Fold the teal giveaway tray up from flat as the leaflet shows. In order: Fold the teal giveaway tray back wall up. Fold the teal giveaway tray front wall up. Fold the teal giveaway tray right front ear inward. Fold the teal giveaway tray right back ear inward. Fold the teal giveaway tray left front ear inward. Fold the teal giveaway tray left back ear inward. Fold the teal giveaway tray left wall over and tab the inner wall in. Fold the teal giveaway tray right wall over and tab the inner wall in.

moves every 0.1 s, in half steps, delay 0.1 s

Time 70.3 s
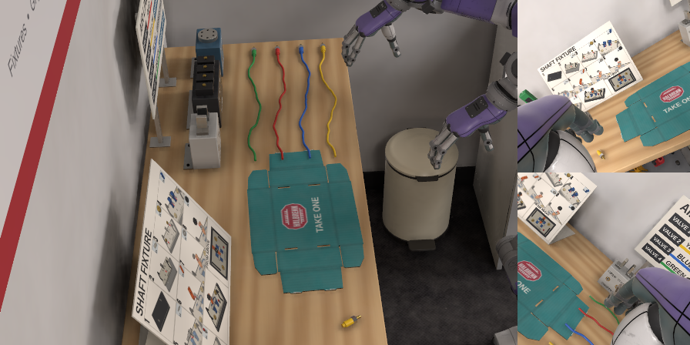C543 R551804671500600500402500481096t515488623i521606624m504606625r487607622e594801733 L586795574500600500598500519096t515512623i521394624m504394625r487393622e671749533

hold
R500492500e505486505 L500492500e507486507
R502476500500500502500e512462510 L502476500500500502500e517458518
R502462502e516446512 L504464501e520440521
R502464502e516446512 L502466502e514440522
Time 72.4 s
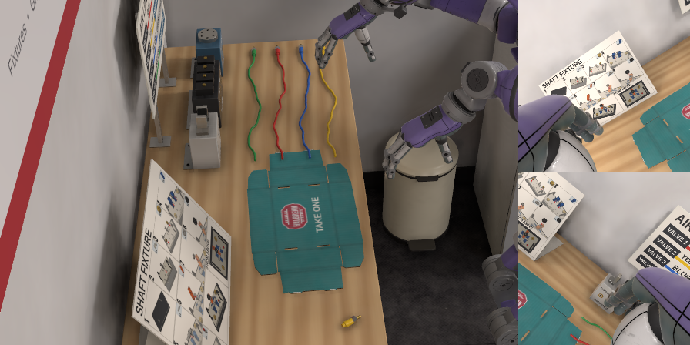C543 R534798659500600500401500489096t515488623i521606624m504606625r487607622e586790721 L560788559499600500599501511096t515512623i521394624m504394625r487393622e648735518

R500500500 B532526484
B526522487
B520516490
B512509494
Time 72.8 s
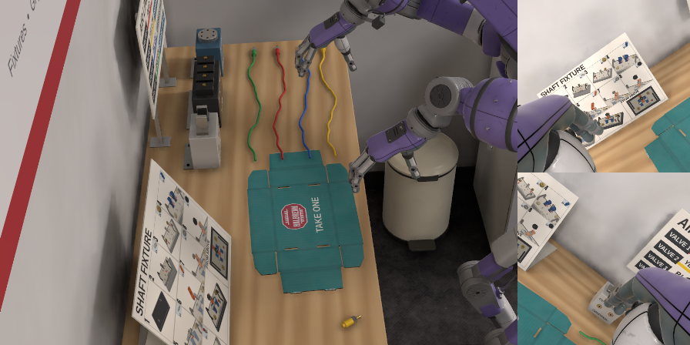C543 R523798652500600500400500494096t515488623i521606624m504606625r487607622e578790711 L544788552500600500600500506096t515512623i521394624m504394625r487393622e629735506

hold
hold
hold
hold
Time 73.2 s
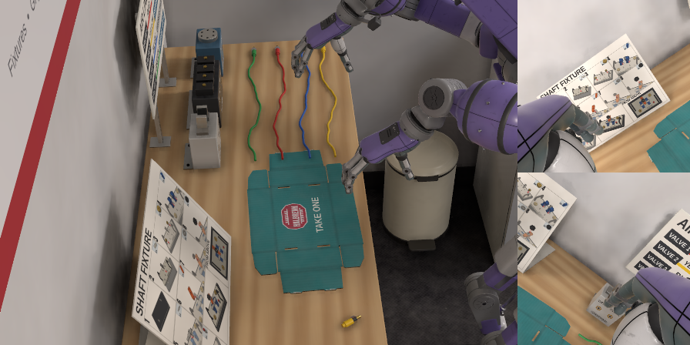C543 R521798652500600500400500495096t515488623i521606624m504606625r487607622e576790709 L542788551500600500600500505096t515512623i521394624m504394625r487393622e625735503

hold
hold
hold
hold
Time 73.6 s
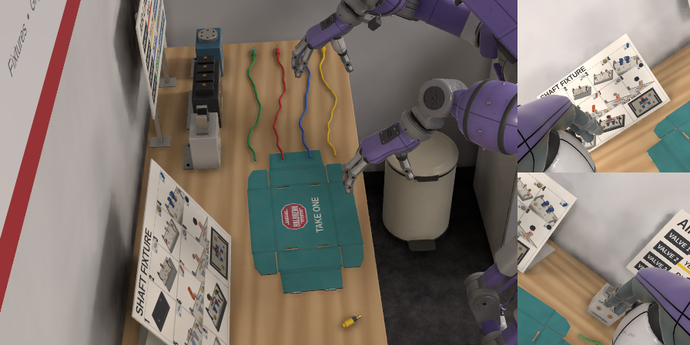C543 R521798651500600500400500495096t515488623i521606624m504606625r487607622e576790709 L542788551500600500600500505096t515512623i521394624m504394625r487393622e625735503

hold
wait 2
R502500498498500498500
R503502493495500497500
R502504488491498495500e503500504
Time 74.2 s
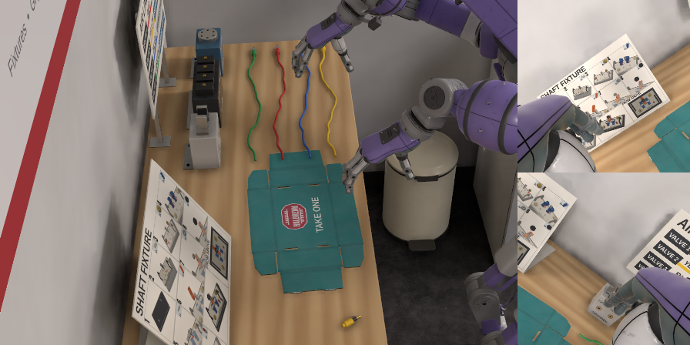C543 R521798651500600500400500495096t515488623i521606624m504606625r487607622e576790709 L542788551500600500600500505096t515512623i521394624m504394625r487393622e625735503

R505506481485498494500e505498505
R508506476480498491500e507498507
R512506472476498488500e507498507
R513504466469498483500e507498507
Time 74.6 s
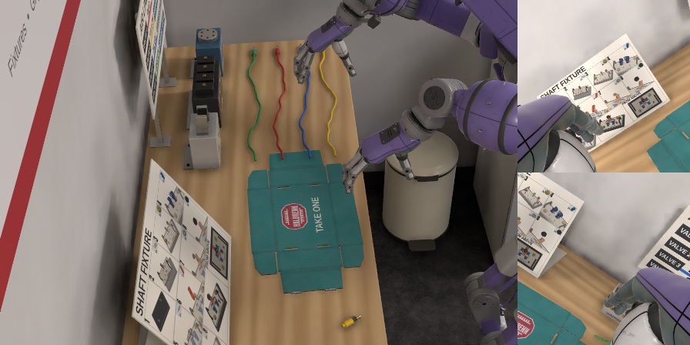C543 R523799647505599489400504493096t515488623i521606624m504606625r487607622e577789710 L543788551499600500600501505096t515512623i521394624m504394625r487393622e625735503

R516502461464500479500e507500507
R517494457458502478500e509498509
R521488454454504475500e514500514
R521478454449506470500e512498510
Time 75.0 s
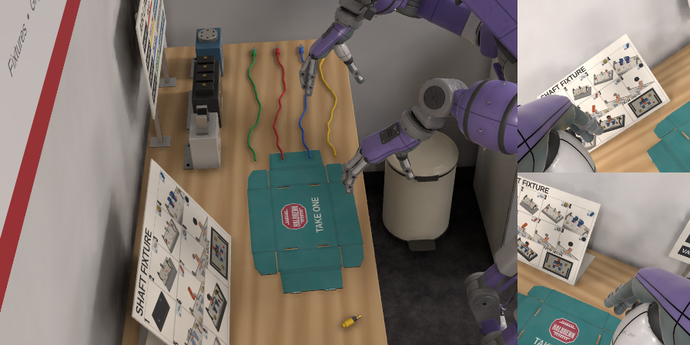C543 R526799639517593468402515491096t515488623i521606624m504606625r487607622e579789712 L542788551500600500600500505096t515512623i521394624m504394625r487393622e625735503

R519464454444510464500e514496512
R515452457437514459500e516498514
R510440464434516456500e516496514
R504430471431520448500e519498515
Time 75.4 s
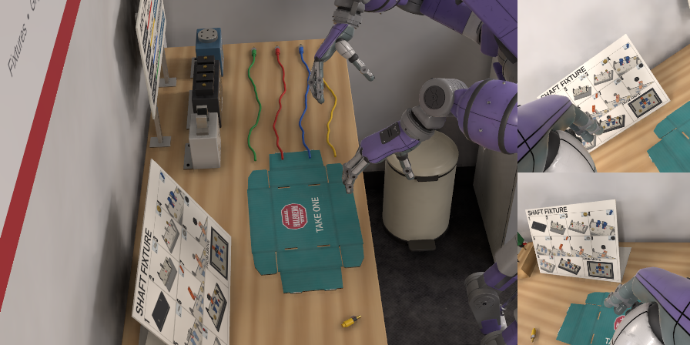C543 R532792627534567434407534486096t515488623i521606624m504606625r487607622e581788714 L543788551499600500600501505096t515512623i521394624m504394625r487393622e625735503

R495424481430524442500e516500514
R488424488430524432500e519500515
R485432492433522422500e514500510
R481446495439518410500e511498508
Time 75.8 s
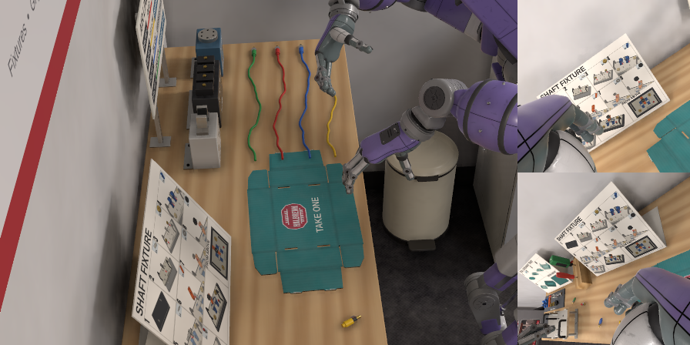C543 R531772620535499406428564473096t515488623i521606624m504606625r487607622e585788717 L543788551500600500600500505096t515512623i521394624m504394625r487393622e625735503

R475466496441516398500e509498507
R465482499445514393500e507500505
R458496505448512387500e507502505
R449516510448512379500e507502505
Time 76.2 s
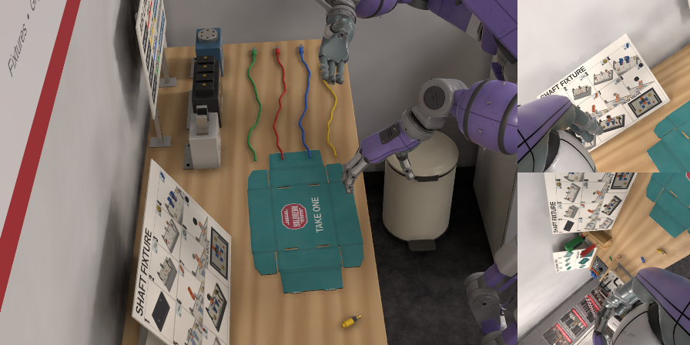C543 R524761620499444417480581445096t515488623i521606624m504606625r487607622e587787718 L543788551500600500600500505096t515512623i521394624m504394625r487393622e625735503

R442534517448512377500e507498505
R439552522448514377500e509498507
R443572525450514376500e509498507
R450590528452516376500e509498507
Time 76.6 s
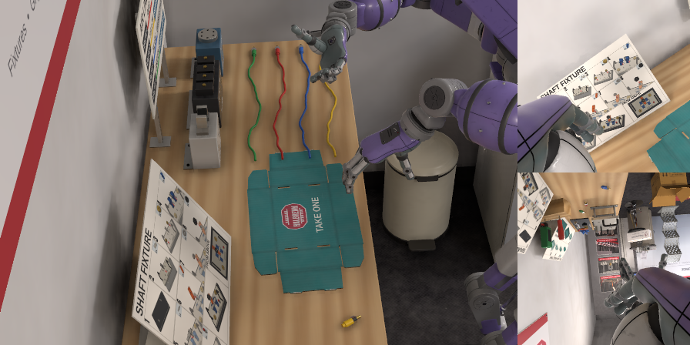C543 R509768624435448445537542417096t515488623i521606624m504606625r487607622e588787719 L543788551500600500600500505096t515512623i521394624m504394625r487393622e625735503

R460604529452518376500e509500507
R472616527452520376500e509500507
R486616525455524382500e504498501
R495602517462528391500
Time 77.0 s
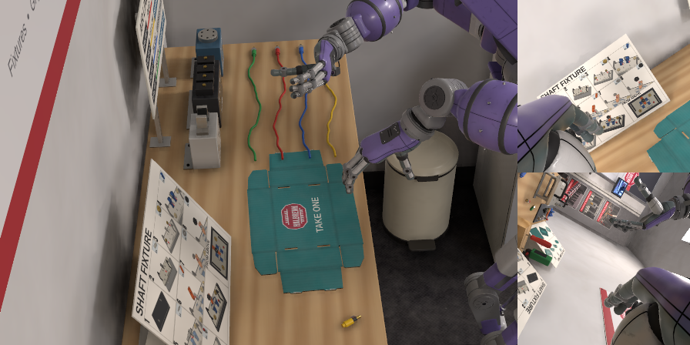C543 R499793631407511465531471409096t515488623i521606624m504606625r487607622e590787720 L543788551499600500600501505096t515512623i521394624m504394625r487393622e625735503

R500566500478528412500
R499516484502520447500e477480483
R499478478518514473500e475476482
R501466482526510486500e475480480
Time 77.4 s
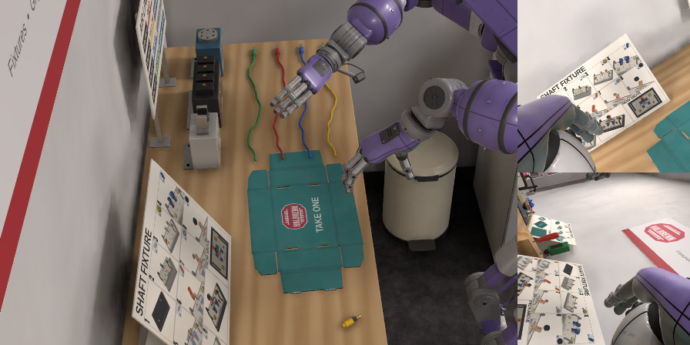C543 R499809633424560474488449415096t515488623i521606624m504606625r487607622e587785719 L542788551500600500600500505096t515512623i521394624m504394625r487393622e625735503

R503474491522508484500e476484479
R507494503516510475500e481486483
R510520513510516464500
R515536518505518455500e486502488
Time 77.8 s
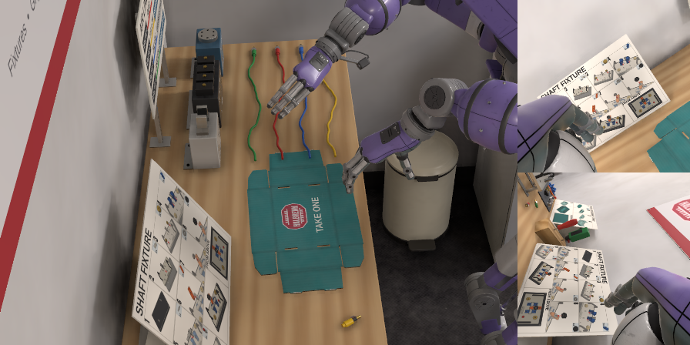C543 R499805630433573490475466409096t515488623i521606624m504606625r487607622e583781714 L543788551499600500600501505096t515512623i521394624m504394625r487393622e625735503

R521546519500520449500e489510492
R525552520496520450500e491512493
R529550520496520452500e493512495
R529540516497516456500
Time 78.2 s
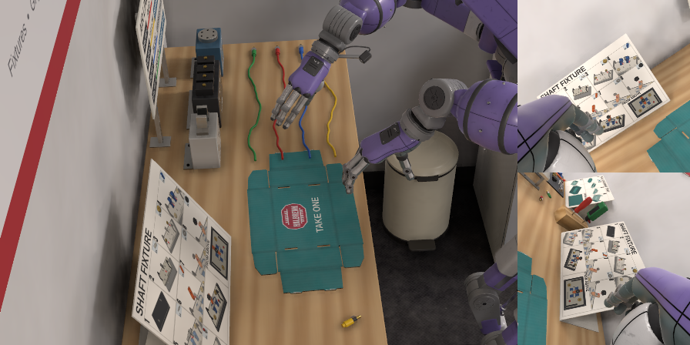C543 R505816635466594500451483414096t515488623i521606624m504606625r487607622e580783713 L542788551500600500600500505096t515512623i521394624m504394625r487393622e625735503

R526534512496514462500
R522528509497512470500
R517518507499508478500
R511510504500504488500
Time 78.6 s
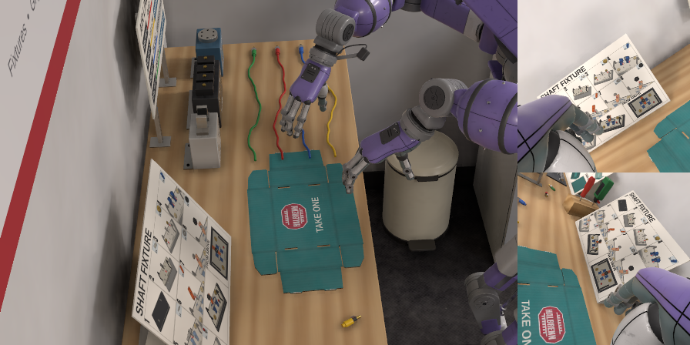C543 R512823638492600500440495420096t515488623i521606624m504606625r487607622e579784712 L542788551500600500600500505096t515512623i521394624m504394625r487393622e625735503

R504504501
R502500500500500498500
hold
hold
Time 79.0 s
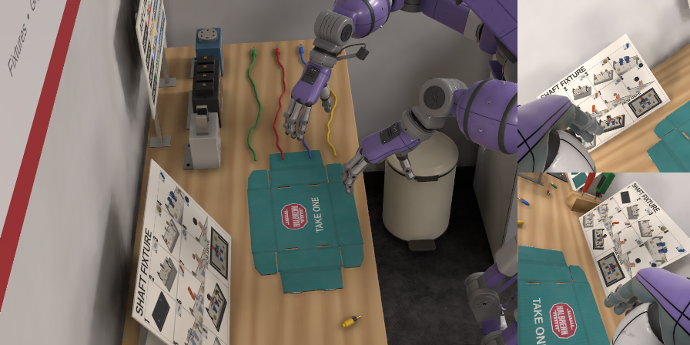C543 R514825638500600500437500422096t515488623i521606624m504606625r487607622e579784712 L543788551500600500600500505096t515512623i521394624m504394625r487393622e625735503

Rt500498499i500503499m500499500r500499500
Rt499489495i501507497m500486501r500491501
Rt498483492i502506497m500484501r499484503
Ri502506497m499487502r497484502
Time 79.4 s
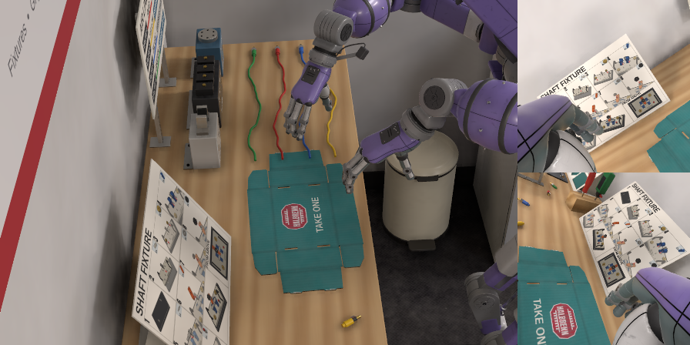C543 R514825638500600500437500422096t515485622i521608623m504603626r488604622e579784712 L543788551500600500600500505096t515512623i521394624m504394625r487393622e625735503

Ri501506497m499485499r497484501
Rm500485498r498484500
Ri500506497m501485498r500485499
Ri500506497m501486496r501485498
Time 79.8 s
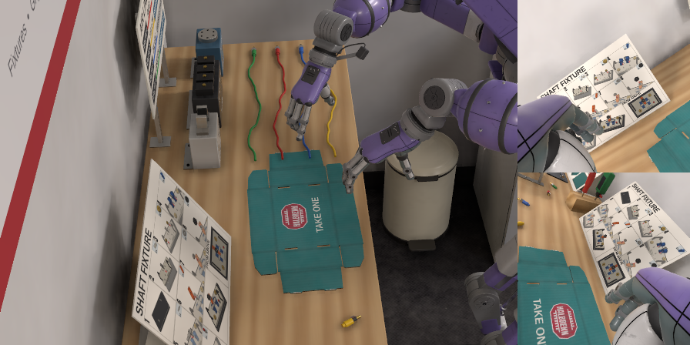C543 R514825638500600500437500422096t513471615i523611622m503579625r484580624e579784712 L543788551500600500600500505096t515512623i521394624m504394625r487393622e625735503

Ri501506497m501486496r502485497
Ri501506497m501486495r502486496
Ri501506497m500487494r502486495
Ri500506496m500487493r502487494
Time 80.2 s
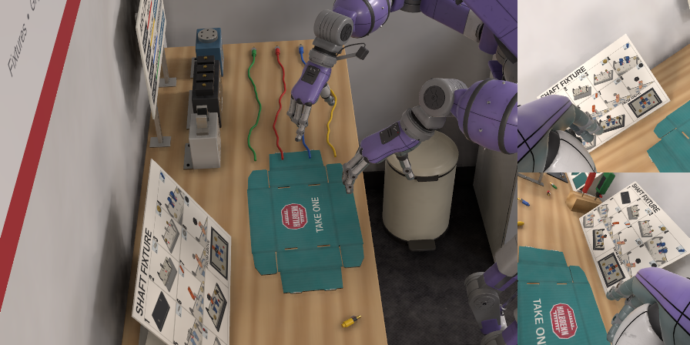C543 R514825638500600500437500422096t513471615i523616620m505561620r486561620e579784712 L543788551500600500600500505096t515512623i521394624m504394625r487393622e625735503

Ri500506497m500488493r502487493
R498508498i500506496m501489492r502488493
R494542489500492500500m500489491r502489492
R490578475500482500500i501508494m501490491r501489491
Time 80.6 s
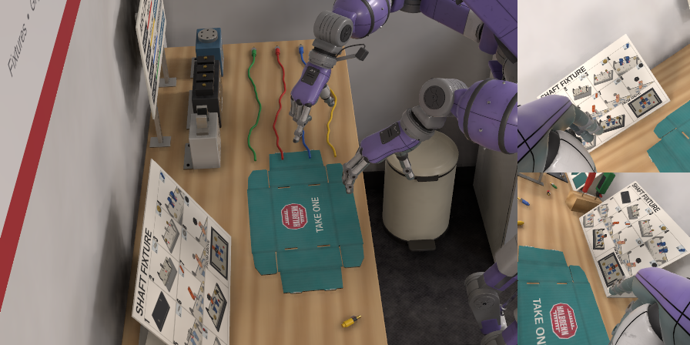C543 R514825638500600500437500422096t513471615i523622616m504547612r489546612e579785711 L543788551500600500600500505096t515512623i521394624m504394625r487393622e625735503

R488594461502480500500m501491491r502490491
R486590452502482500500m500492490r501491490
R487580441502484500500m500493489r501492490
R489576433502486500500m500493489r501492489
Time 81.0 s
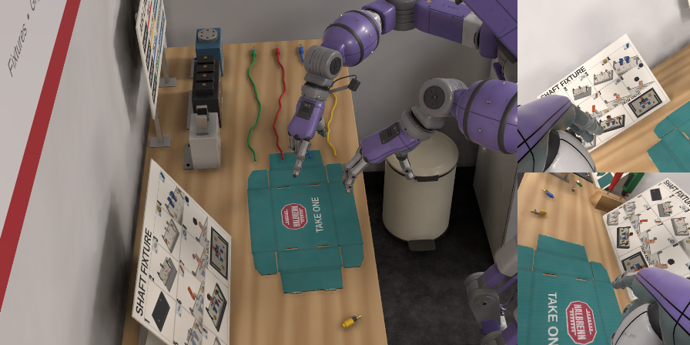C543 R511846629501600501450501413096t513471615i524630610m506534598r491531599e573793705 L542788551500600500600500505096t515512623i521394624m504394625r487393622e625735503

R489570429502490500500m500494489r501493489e462528441
R491566433504490499500m500497491r501495490e466524441
R495540458m500499493r500498493
R498512486m500501495r500500494
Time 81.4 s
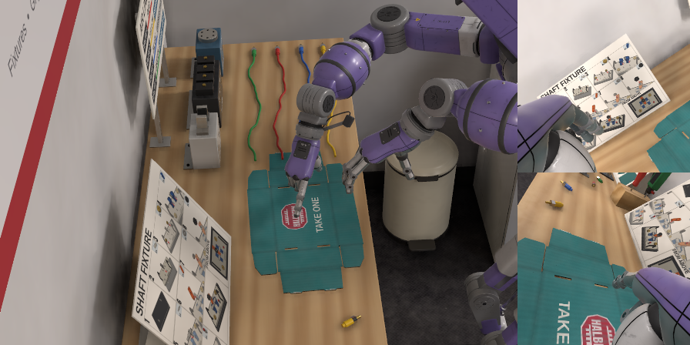C543 R509861614502600504458504409093t513471615i524630610m506528584r492523585e564800692 L542788551500600500600500505096t515512623i521394624m504394625r487393622e625735504

Rm500501495r500500495
Rm500501496r500501495
R500506502m500502496r500501495
R502540502m500502496r500501496
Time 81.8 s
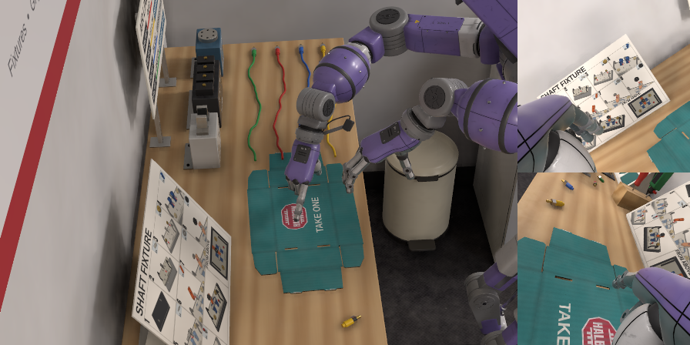C543 R509861614501600503458504410094t513471615i524630610m506529578r492524579e564801691 L543788551499600500600501505096t515512623i521394624m504394625r487393622e625735503

R505570503m500502496r500501496
R504562501m500502496r500502496
R500534500m500502496r500502496
R500522500m500502496r500502496
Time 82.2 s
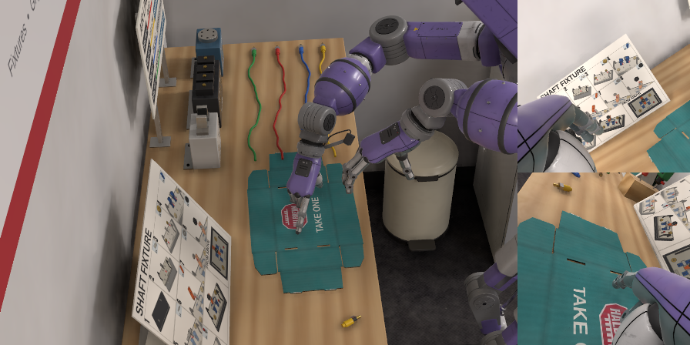C543 R510873614502600503458504409095t513471615i524630610m506532573r492526573e564806690 L542788551500600500600500505096t515512623i521394624m504394625r487393622e625735503

R500518500m500503497r499502496
R500512500m500503497r499502496
Ri500499501m500503497r499502497
Rt501501501i499497502m500503497r500503497
Rt501502501i499496503m500503497r500503497
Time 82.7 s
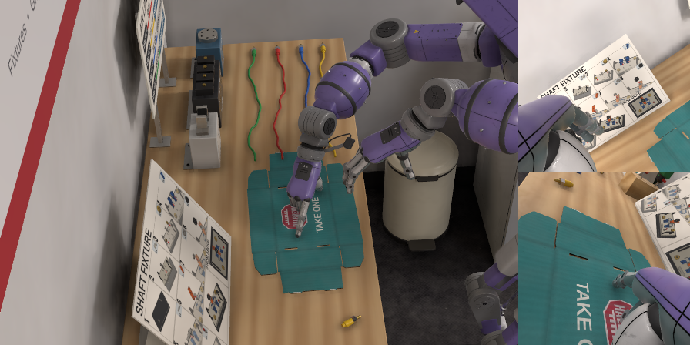C543 R510875614501600503458503410096t513470614i524631610m506536568r491529567e565808689 L543788551499600500600501505096t515512623i521394624m504394625r487393622e625735503

R502510498i499495504m500503497r500503497
R503510483t501502502i499495504r500503497
R505510467t502504503r500503497e488498478
R505510457
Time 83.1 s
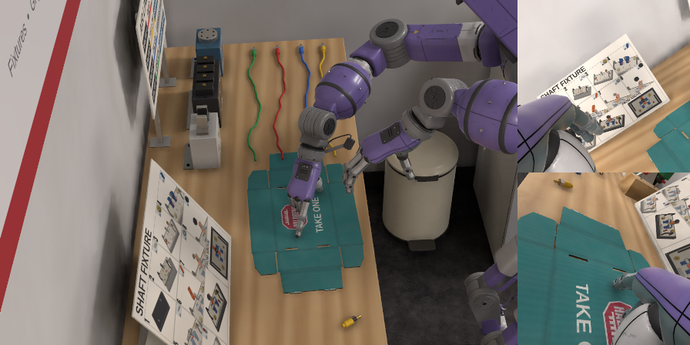C543 R510875613501600503458503409096t513469614i523629611m505540564r491533563e564808688 L543788551499600500600501505096t515512623i521394624m504394625r487393622e625735503

R505512455t502500500i503503498r499503497
R505512457i505504497r499503497
R506508459t503501501i506505496
R504490473i506505496
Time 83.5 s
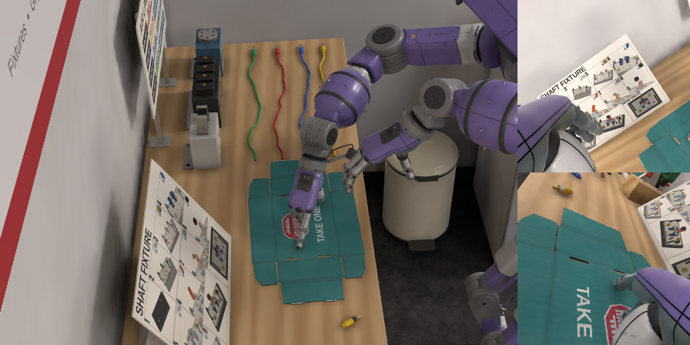C543 R510875604501600503458503410096t513469614i524632609m505540564r490537559e561808682 L543788551500600500600500505096t515512623i521394624m504394625r487393622e625735503

R501466492500502500500t503503502i503504496
R498434512496508503500t501502501i498500500
R496412527496512503500t499500500i496497503e506450540
R501522494502496500500t499499500e498510488
